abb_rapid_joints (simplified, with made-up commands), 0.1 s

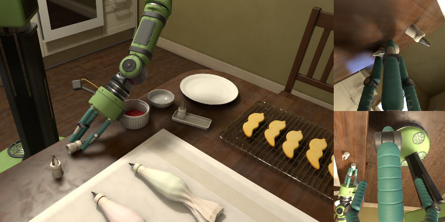R joints 109 11 -87 79 -73 100 -111, 477 2 295, 0 0 -100, 0 -100 0, 102. L joints 42 92 -86 113 162 -17 45, 395 307 29, 51 -60 -62, 86 32 40, 28. Torso joints 661. Camera 975 457 551, -80 10 -59, 8 100 6
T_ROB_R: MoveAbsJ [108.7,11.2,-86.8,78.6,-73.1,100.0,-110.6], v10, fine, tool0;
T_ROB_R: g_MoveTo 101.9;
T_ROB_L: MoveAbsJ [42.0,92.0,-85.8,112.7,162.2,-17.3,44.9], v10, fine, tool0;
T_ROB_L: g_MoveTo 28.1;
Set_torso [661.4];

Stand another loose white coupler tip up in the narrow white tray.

T_ROB_L: MoveAbsJ [42.0,92.2,-85.6,112.8,161.8,-17.3,45.3], v10, fine, tool0;
T_ROB_L: g_MoveTo 18.3;
